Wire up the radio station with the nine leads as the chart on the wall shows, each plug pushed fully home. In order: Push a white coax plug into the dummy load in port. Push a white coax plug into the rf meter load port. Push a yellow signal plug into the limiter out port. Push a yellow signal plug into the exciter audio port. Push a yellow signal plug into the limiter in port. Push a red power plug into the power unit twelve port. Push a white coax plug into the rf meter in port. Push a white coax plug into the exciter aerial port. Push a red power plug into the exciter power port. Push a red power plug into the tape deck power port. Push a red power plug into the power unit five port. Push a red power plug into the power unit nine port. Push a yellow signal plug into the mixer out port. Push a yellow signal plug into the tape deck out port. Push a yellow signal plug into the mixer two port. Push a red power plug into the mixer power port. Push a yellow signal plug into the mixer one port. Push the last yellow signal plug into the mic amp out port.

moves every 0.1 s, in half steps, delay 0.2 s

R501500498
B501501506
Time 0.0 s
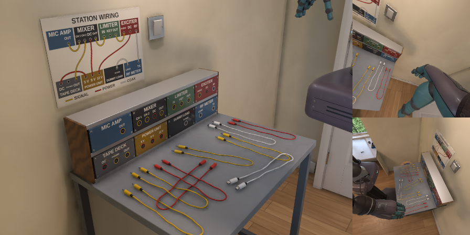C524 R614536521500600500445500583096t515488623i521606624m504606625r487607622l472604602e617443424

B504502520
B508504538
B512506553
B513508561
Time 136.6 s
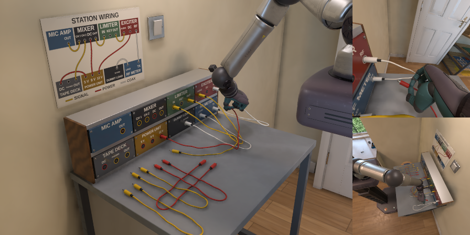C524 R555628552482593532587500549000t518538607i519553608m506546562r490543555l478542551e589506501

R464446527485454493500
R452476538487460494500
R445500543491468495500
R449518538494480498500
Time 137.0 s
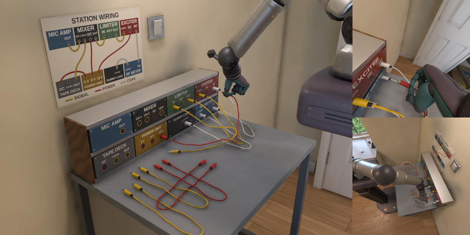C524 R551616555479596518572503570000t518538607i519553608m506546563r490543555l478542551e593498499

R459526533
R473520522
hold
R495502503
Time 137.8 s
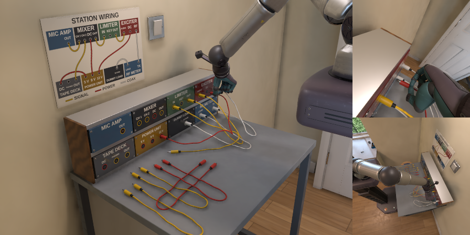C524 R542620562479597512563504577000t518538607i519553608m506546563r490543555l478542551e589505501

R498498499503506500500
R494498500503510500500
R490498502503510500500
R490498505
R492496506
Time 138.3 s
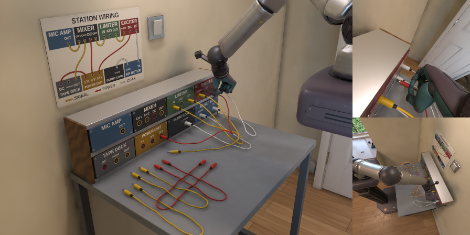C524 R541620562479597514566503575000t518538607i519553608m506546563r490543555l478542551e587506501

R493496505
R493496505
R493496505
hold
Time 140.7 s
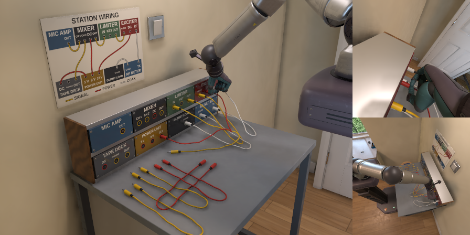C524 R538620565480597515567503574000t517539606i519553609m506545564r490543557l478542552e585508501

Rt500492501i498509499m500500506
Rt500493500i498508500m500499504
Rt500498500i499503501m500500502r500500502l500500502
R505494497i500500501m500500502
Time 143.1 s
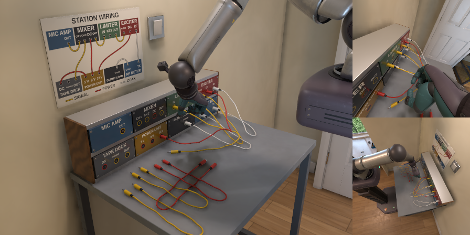C524 R502616494472592527570501571006t518532606i518562608m506543574r490540566l478539560e551503483

R454592416505502504500
R458598420505502504500e429602447
R460596427505502504500e436602443
R463590429505502504500e446598443
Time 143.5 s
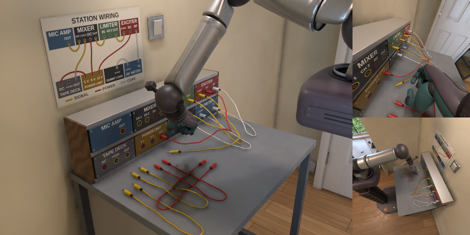C524 R494630479470591530571500570006t518532606i518562608m506543574r490540566l478539560e537517474

R470574443505502504500
R479556456
R490534475
R496514489
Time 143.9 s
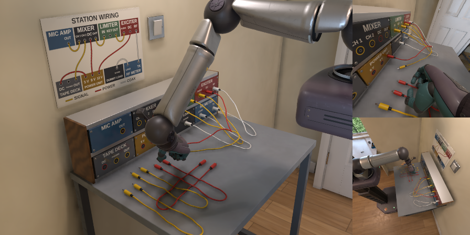C524 R488642470469590532572500569006t518532606i518562608m506543574r490540566l478539560e530531466

hold
hold
hold
hold
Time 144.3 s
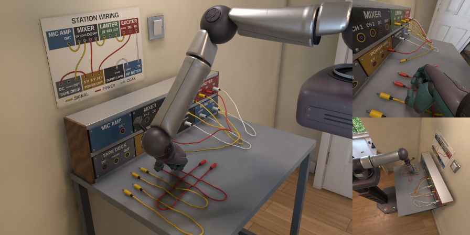C524 R487645468469589533572500569006t518532606i518562608m506543574r490540566l478539560e529533464

hold
R502498501
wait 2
R497508513502500501500
R492520525502498501500
R489530528
R491536523
R495532515
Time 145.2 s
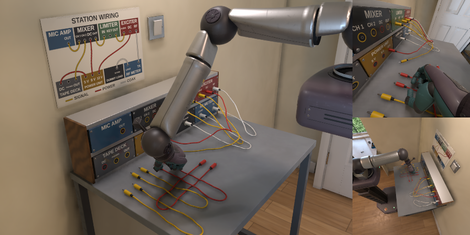C524 R486648471468589533572500570006t518532606i518562608m506543574r490540566l478539560e529535464

R499526507
R502516501
hold
hold
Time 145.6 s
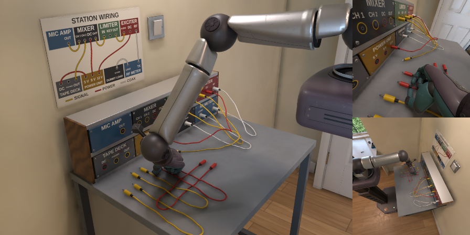C524 R485652473468589533571500570006t518532606i518562608m506543574r490540566l478539560e529539463

Rt500504500i501495500
hold
Ri501495500
Ri500495500
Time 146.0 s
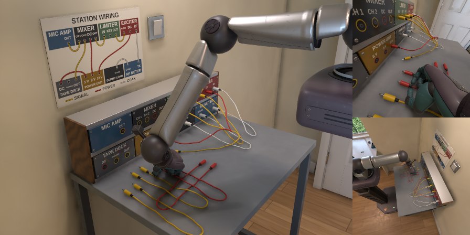C524 R484652472468589533571500570002t518534606i519559608m506543574r490540566l478539560e529540463

Rt499502500i500495500
Rt499502500i500495500
Rt500502498i501496498r500500499
Rt501511494i502489493m500500497r500500497l501500498
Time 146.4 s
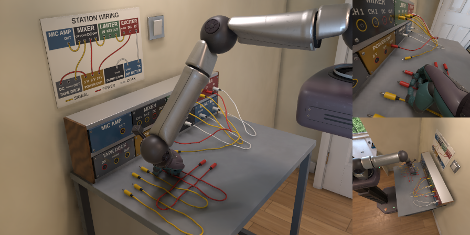C524 R484652473468589533571500570000t518536607i519554608m506543574r490540566l478539560e529539463

Rt502519488i504482487
Rm500500497r500500497l501501497
Rt503520488i503482487m500500497r500500497
Rt503521487i504481486m500500497r500500497l501500498
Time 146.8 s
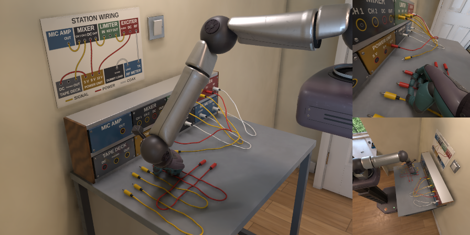C524 R484653472468589533571500570000t518537606i520552608m506544572r490540564l479539558e529540463

Rm500500497r500500497l500500498
Rt502519488i504483487m500500497r500500497l500500498
Rt503521487i505481486m500500497l500500498
Rm500500497r500501497l500501498
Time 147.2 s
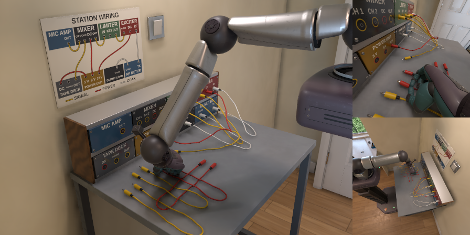C524 R484653472468589533571500570000t518537606i519552608m506544568r490540560l479540555e529540463

Rt503521486m500500497l500501498
Ri505481485l500501498
hold
Rm500501499r499501499l500501499
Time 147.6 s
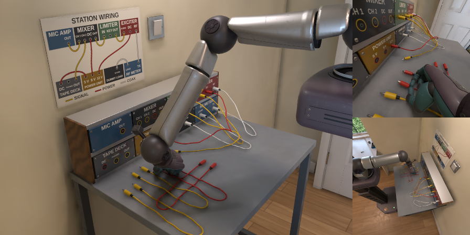C524 R485652472468589533571500570000t518537606i519552608m506544564r490541557l478541552e529540463

hold
R503498500
R503482500r500502499
R497464497499500502500
R476452485493498505500t502518489i504484488m500501499
R451454471484494507500t502514492i503487491m500501498r500501499l500501499
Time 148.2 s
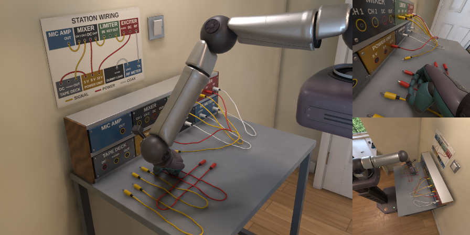C524 R484651472468589533571500570000t518537606i519552608m506545563r490543556l478542551e529538464

R424464454477492509500t501511495i502490494
R406470444471492512500
R397476436468492512500t501512493i502489493m500500501l500499500
R396478437467490514500
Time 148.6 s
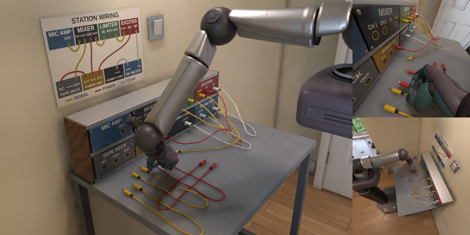C524 R476645467464590524569509572000t517537607i519552608m507546561r490543555l478543550e529534464

R404486447471490512500t502515492i503487491r500500501
R412494462475492510500t503517490i503485489
R431506483t503519489i504484488
R446514499t503520487i504482486
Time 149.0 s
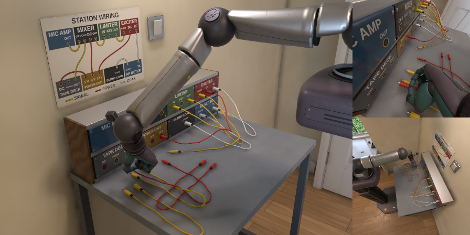C524 R459642457458590506565525572000t517537607i519552608m507546562r490543555l477542550e527536460

R468514507l501500500
R486508507499500502500t502516491i503486490m500500499r500500499
R497502503t501511494i502490494
hold
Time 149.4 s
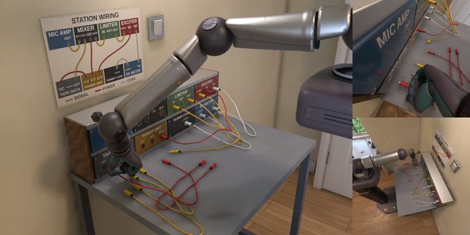C524 R450644456456590501563530571000t517537607i519552608m507546562r490543556l478542550e525541457

Rm500500501
hold
R502498501500502500500
R496498505500508500500
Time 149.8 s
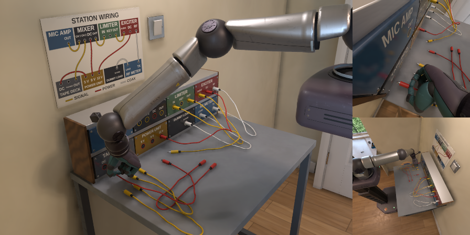C524 R449644456456590501563531571000t517537607i519552608m507546562r490543555l478542550e525541457

R495496506500512500500
R492496506
R494496508
R495498506
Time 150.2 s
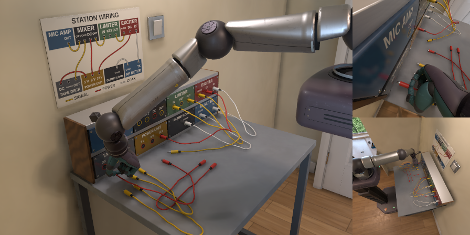C524 R448644457456590503567530568000t517537607i519552608m507546562r490543555l478542550e525542455

R498498506
R499496504
R499494504
R500494503
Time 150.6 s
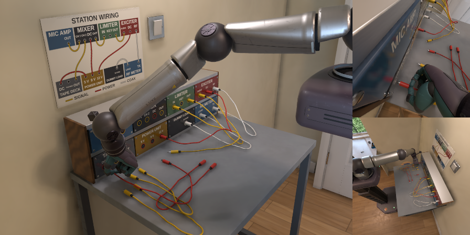C524 R447644458456590503567530568000t517537607i519552608m507546562r490543555l478542550e524543454

R500492503
R499494504
R498496506t503513492i503487491
Rt503515491i503486490
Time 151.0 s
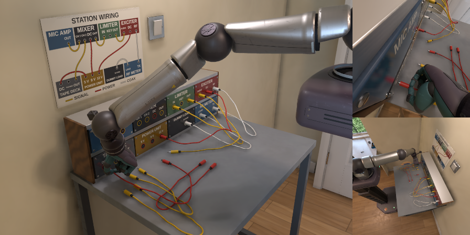C524 R447644458456590503567530568000t517537607i519552609m507546562r490543555l478542550e524542455

Rt503518489i504484488
Rt503519487i504482486
Rt504521486i505481485
Rt504522485i505480484
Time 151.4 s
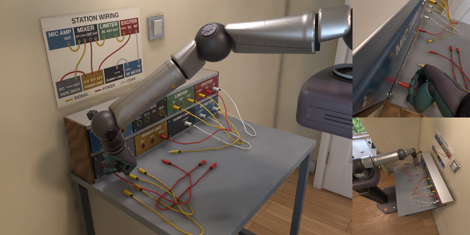C524 R447644458456590503567530568000t517538607i519552609m507546562r490543555l478542550e524543454

R500496506t504523484i505479483
R497494510
R490492515i505479482
R486490520
R485490521
R483490523
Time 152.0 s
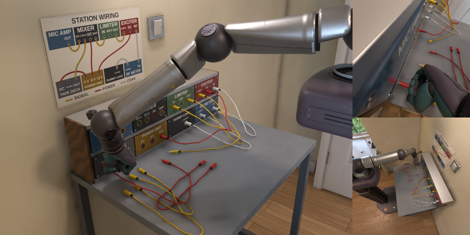C524 R446643459456590503567530568000t517538607i519552609m507546562r490543555l478542550e524543454

R484492518
R483492520
hold
hold
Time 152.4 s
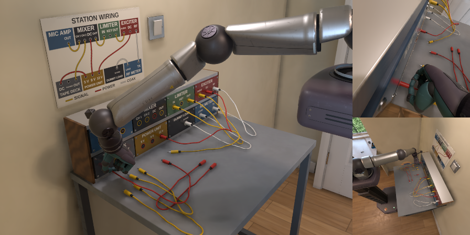C524 R445643459457590503567530568000t516538607i519553609m507546563r490543555l478542550e524544453

hold
R494496510
R497498503t504518488i504483487m500500502r500499502l500499501
R499498502t502505496i501497495m500498506r500498506l501499503
R500498503t501496499i499508499m500499507r500499506l501498507
Rt501493500i499509500m500499509r500498508l501499505
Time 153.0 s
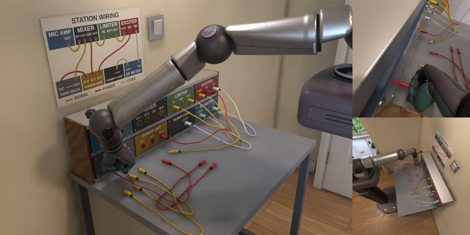C524 R445643459456590503567530568000t517538607i519553608m507545564r490543556l478541551e524544453

Rt501492502i499509501l500499503
Rt502493502i500504501m500499504l500500502
R503494500t501497501i500501500r500500502
R513482498t500501500l500500502
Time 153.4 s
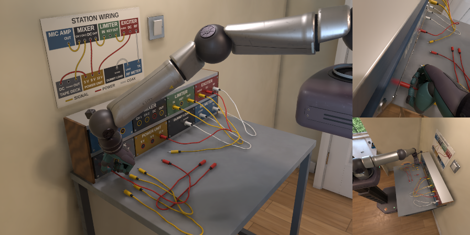C524 R445643460456590504567530568008t518531607i518563608m507544574r490540565l479539557e524543454

R525466498
R551458499503500500500l500500501
R577460502507498498500
R599476516514496496500l501500501
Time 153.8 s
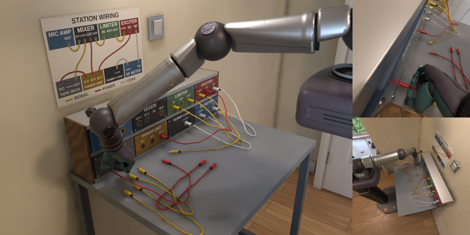C524 R448639459456590504567530568007t518531607i518562608m507543574r490540566l478539559e525539457

R610490531519494493500
R616504543521494491500
R616512546522494490500
R614520548523494491500e524488534
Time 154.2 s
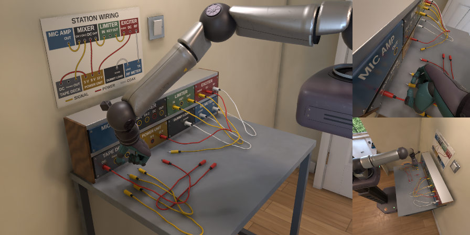C524 R462637462458590510566524571006t518532607i518562608m507543574r490540566l479539560e530529466

R612526548523494491500e519498527
R607530547522494493500
R601530542521494491500
R584526534518496494500
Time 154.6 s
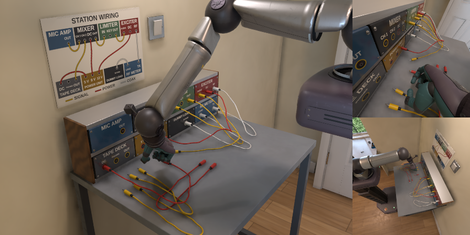C524 R480640471462590520564511576006t518532607i518562608m507543574r490540566l479539560e534527471

R563520525514496496500
R537510516
hold
R507500501501500498500
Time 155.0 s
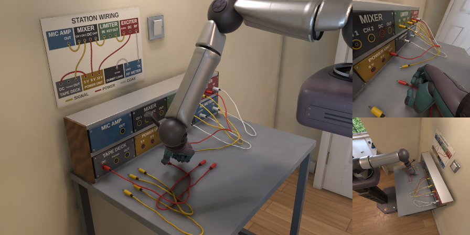C524 R493644476464589527562501578006t518532607i518562608m507543574r490540566l479539560e535528472

hold
R503500500
hold
hold
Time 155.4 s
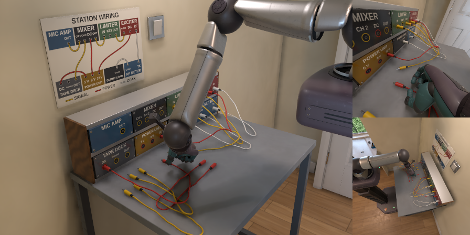C524 R495645477464589528562500579006t518532607i518562608m507543574r490540566l479539560e535528472

hold
R503500500
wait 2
R497510510
R489520519
R486532522
R489534519
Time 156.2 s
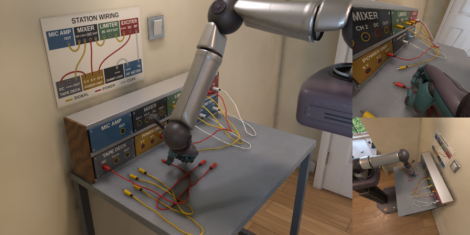C524 R494646478464589528562500578006t518532607i518562608m507543574r490540566l479539560e534530472

R494532510
R499526504
hold
hold
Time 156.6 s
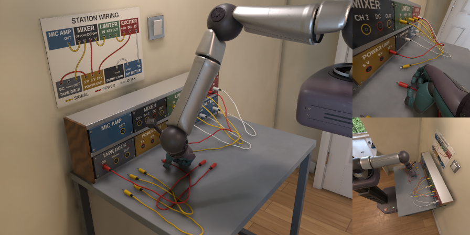C524 R492651481464589528562500578006t518532607i518562608m507543574r490540566l479539560e534534472

hold
Rt499504500i500495500
R503502500
Ri500495500
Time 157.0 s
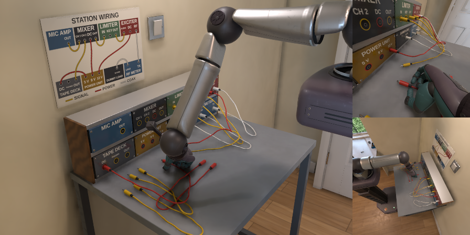C524 R492652481464589528562500579005t518532606i518562608m507543574r490540566l479539560e534535471

Rt500502500i501495500
Rt500502500i501495500
Rt500497500i501495500
Rt500501499i500498499r500500499
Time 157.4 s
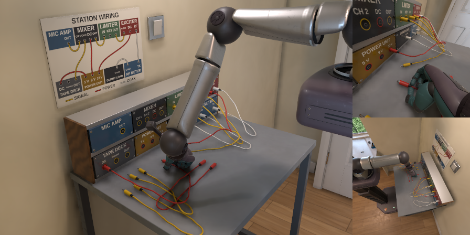C524 R492653481464589528562500579000t518536606i519555608m507543574r490540566l479539560e534535471

Rt501510495i502491494m500500498r500500497l500500498
Rt502518489i503486489m500500497
Rt502520488i502482487m500500497r500500497l500500497
Ri500483488m500500497r500500497
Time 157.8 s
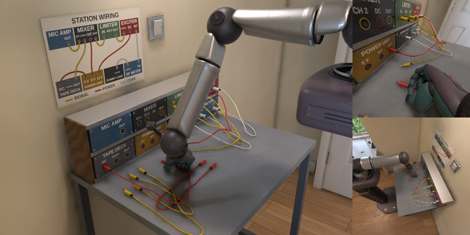C524 R492653480464589528562500579000t518537605i523552606m507543572r490540564l479539558e534535471

Rt502517491i502484490m500500497r500500497l501500498
Rt503519488i503482487m500500497r500500497l501501498
Ri504482487m500500497r500500497l501501498
Rt503520488m500500497l500500498
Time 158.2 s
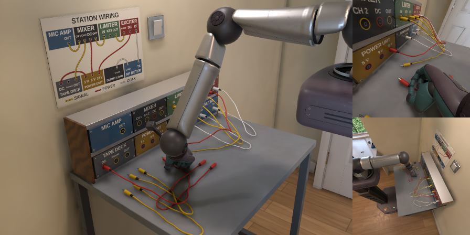C524 R492653481464589528562500579000t517538605i519552607m507543569r490540561l479540555e534535471

Rm500500497r500501497l500500498
R503498500
R502478501i504481486m500501498l500501498
R499458502499500502500
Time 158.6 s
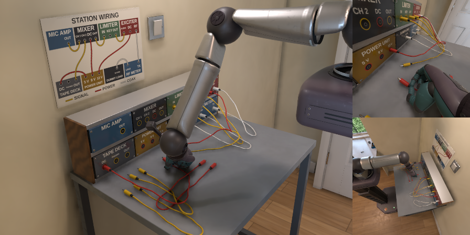C524 R492653481464589528562500579000t517538605i519552607m507543565r491541558l479540553e534535471

R488446508489504507500t503519488i504482487m500501498r499501499
R478450513478508510500t503515491i503486490m500501498r499501498l500501499
R469458521467512514500t502511494i502490493m500501498
R462466523462514517500t502510495i502490494r500501499
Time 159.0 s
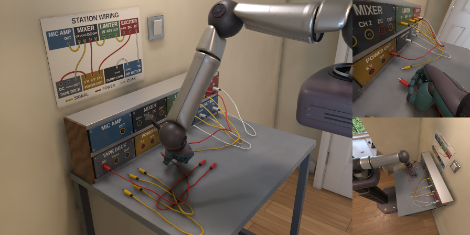C524 R490645482462590523564508577000t517538606i519552608m507545563r490542556l478542551e536529474

R460474526462514517500r500502499
R458486525469510515500r500501500
R458500525479506509500
R459512523
